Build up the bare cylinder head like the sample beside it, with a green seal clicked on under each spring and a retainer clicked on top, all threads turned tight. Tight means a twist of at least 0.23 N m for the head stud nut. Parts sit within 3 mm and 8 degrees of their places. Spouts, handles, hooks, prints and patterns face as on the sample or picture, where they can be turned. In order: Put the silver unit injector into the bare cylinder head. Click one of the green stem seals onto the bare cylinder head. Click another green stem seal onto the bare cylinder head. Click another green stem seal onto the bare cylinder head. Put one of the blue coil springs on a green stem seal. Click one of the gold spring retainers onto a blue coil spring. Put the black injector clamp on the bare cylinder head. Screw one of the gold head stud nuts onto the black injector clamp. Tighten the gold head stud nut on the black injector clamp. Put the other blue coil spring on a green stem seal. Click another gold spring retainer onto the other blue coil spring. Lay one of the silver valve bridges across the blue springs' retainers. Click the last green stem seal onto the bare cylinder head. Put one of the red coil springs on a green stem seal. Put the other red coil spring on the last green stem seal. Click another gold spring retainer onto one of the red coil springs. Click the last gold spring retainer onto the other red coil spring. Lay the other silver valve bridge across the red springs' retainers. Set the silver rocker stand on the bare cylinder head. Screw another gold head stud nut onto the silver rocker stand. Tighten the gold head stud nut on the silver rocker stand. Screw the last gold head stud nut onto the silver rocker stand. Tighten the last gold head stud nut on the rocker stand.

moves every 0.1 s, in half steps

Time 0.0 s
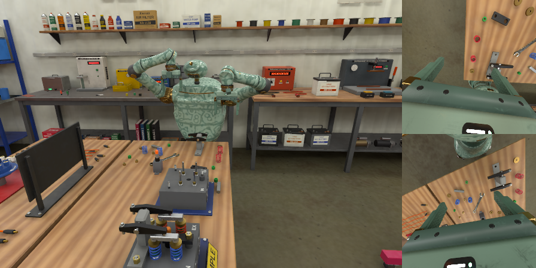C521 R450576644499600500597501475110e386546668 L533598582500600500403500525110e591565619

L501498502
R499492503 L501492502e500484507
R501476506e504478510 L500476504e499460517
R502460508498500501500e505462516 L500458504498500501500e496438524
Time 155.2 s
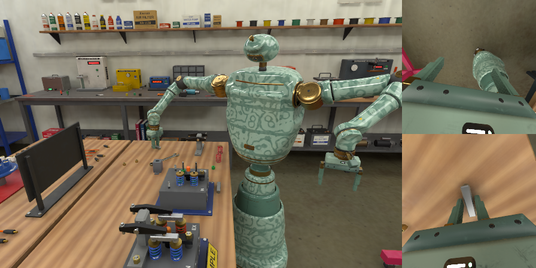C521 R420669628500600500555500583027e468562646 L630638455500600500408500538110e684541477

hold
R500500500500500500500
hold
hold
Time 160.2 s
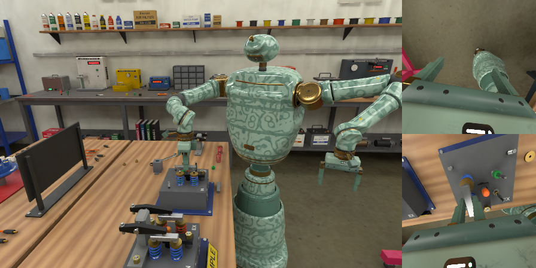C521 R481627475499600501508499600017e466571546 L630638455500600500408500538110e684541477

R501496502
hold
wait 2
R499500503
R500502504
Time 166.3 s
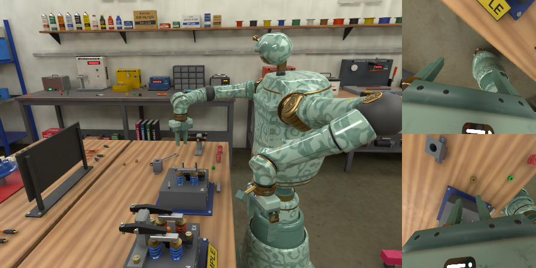C521 R474626534499600501583500556031e508572598 L541638400500600500469500595110e593541373

R586558546500510500503
R585562544501510497500
R584564542501510497503
R580566543500510500500
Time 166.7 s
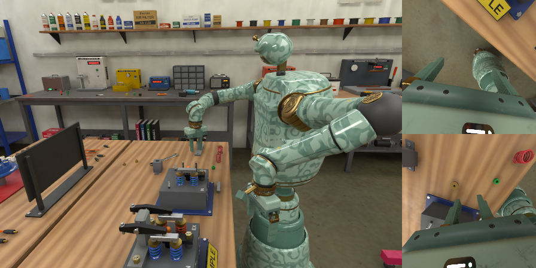C521 R492639542500600500586500550037e517581611 L541638400500600500469500595110e594541373

R577568542500510500500
R575572538500510500500
R569572535501510497500
R552560527
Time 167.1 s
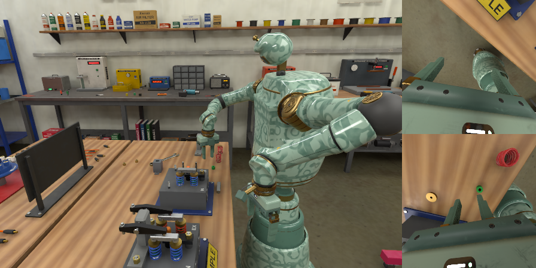C521 R507653550500600500590500544037e528590620 L541638400500600500469500595110e593541373

R535546519500502500503
R518530510
R508518505
R503510501
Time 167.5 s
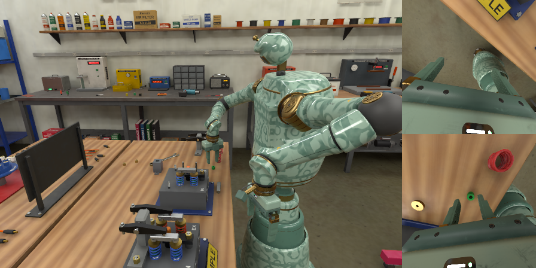C521 R512660553500600500590500543040e532593622 L541638400500600500469500595110e593541373

R502506499
R500502500
hold
hold
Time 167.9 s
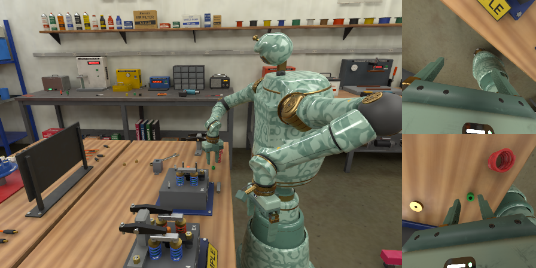C521 R512662553500600500590500543040e532593622 L541638400500600500469500595110e593541373

R502518499500500500493
R505536497500500500488
R506540499
R506530499
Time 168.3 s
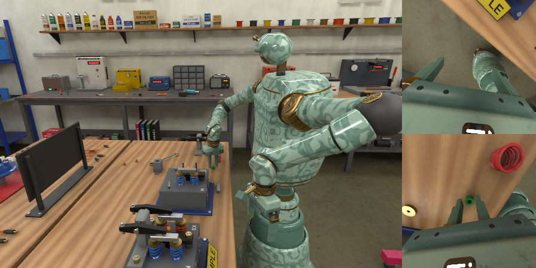C521 R513668553500600500590500543028e533596621 L541638400500600500469500595110e593541373

R502516499
hold
hold
R500500500500500500472
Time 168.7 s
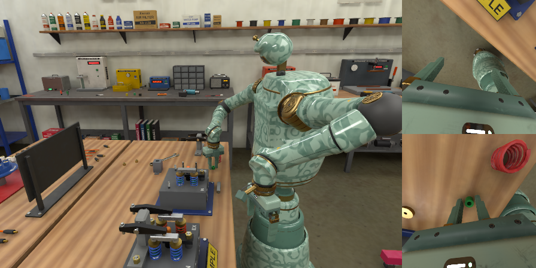C521 R513669552500600500590500543028e533597620 L541638400500600500469500595110e593541373

hold
hold
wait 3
R500482496
R496462486
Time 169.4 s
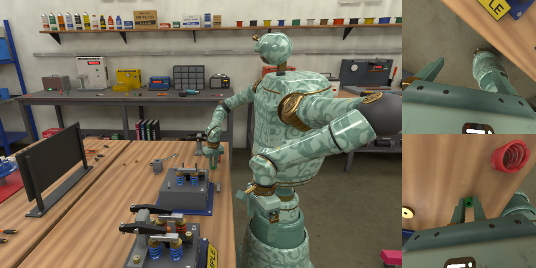C521 R513668552500600500590500543018e533597620 L541638400500600500469500595110e593541373

R488442465500502500500
R481432446500506500500
R476426430499510498500
R471426422499512498500
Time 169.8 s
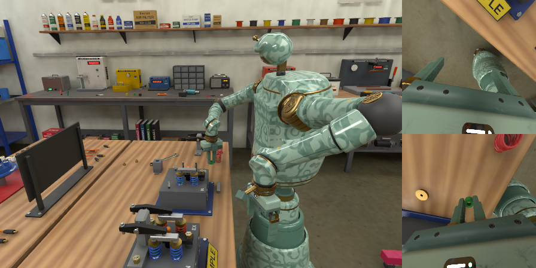C521 R510657544500600500591500540018e524594613 L541638400500600500469500595110e593541373

R471430417500514500500e432464424
R469434416500514500500e436458422
R469436416500514500500
R468438414499512498500
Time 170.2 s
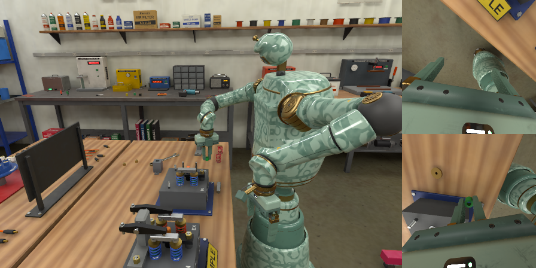C521 R503643527500600500595500531018e512587597 L541638400500600500469500595110e593541373

R467440412498512501500
R467442412498512501500
R466446410498512501500
R468452414500510500500
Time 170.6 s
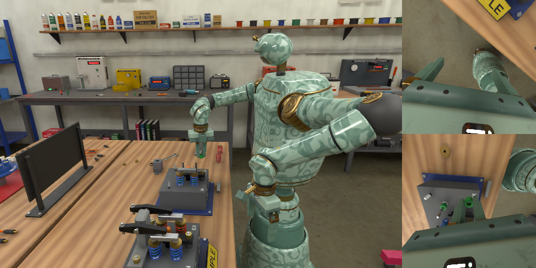C521 R495629506500600500598500522018e505580578 L541638400500600499469500595110e593541373

R475466429500506500500
R480482449
R489498474
R496508490498500501500
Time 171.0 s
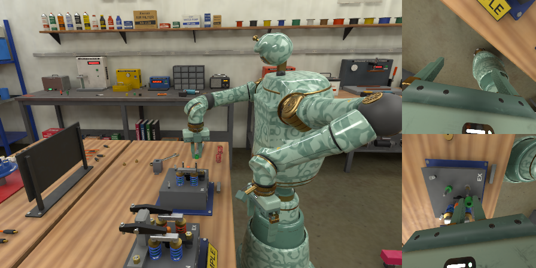C521 R491625495500600501598500519018e503576566 L541638400500600500469500595110e593541373

R500510500
R501506502
hold
hold
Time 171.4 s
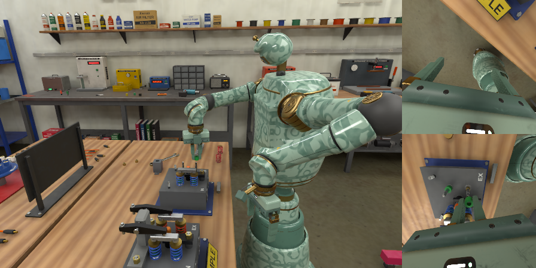C521 R491626495500600500598500519018e504577566 L541638400500600500469500595110e594541373

hold
R498508504
R496516505501500502500
R496518505
R499518503
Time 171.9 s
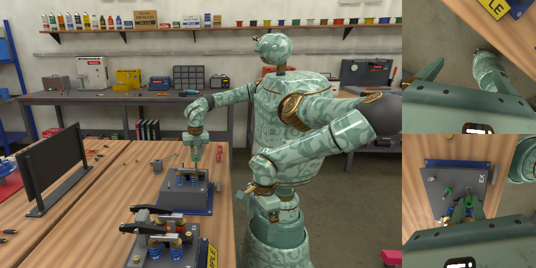C521 R490629495499600501598501519018e504579567 L541638400500600500469500595110e594541373

R501520502e501502502
R500526500e500502500
R500532500e503510501
R501538502
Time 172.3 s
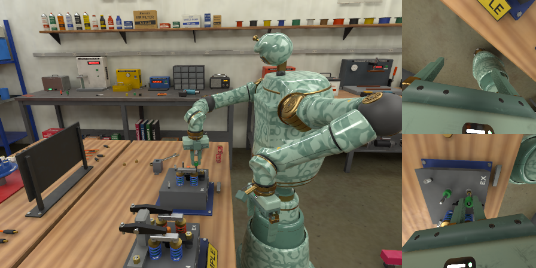C521 R490635495499600501598501519018e504580567 L541638400500600500469500595110e593541373

R500538500
R500538500
R501532502
R501526502
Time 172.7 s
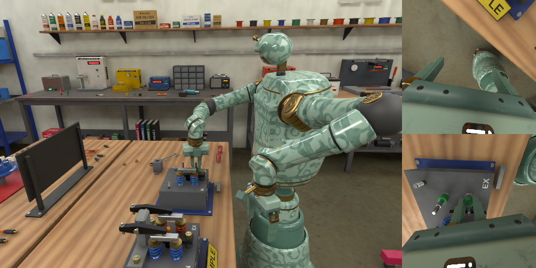C521 R490642496499600501598501519018e506585567 L541638400500600500469500595110e593541373

R500520500
R500516500
R499518503
R499522503
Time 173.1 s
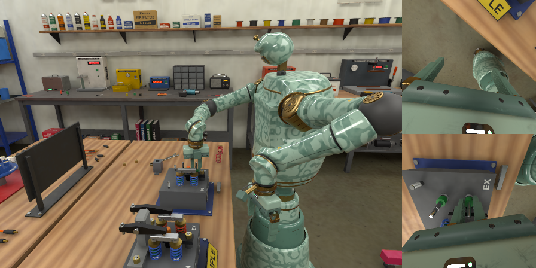C521 R490644495499600500598501519018e506586566 L542638400500600500469500595110e593541373

hold
hold
R499510503
R499500503
R499496503
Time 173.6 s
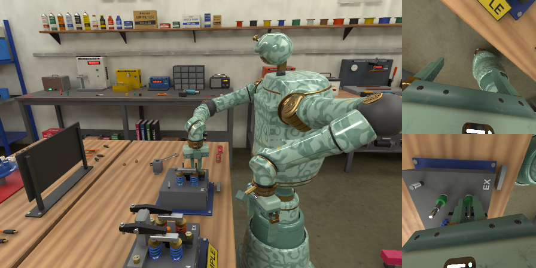C521 R490644495499600500598501519018e506586567 L541638400500600500469500595110e593541373

hold
hold
R501498502
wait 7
R501500502500500500510
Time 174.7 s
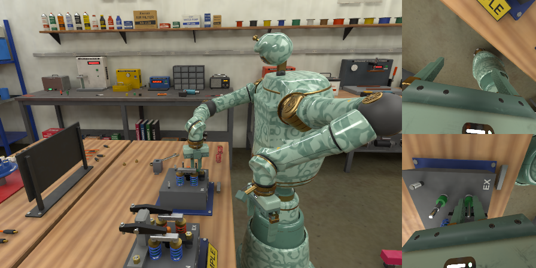C521 R490644495499600500598501519019e506586567 L541638400500600500469500595110e593541373

R501500502500500500509
hold
hold
R500490500
R500460500
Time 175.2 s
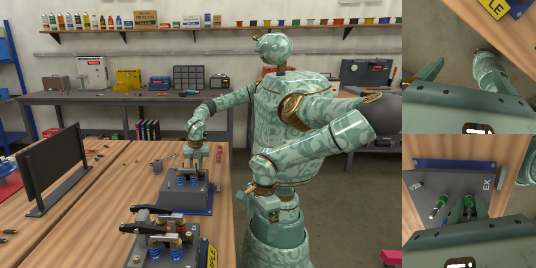C521 R490644496499600500598501519027e506585567 L541638400500600500469500595110e593541373

R500434507
R496434528
R496454554502500499504
R502482581
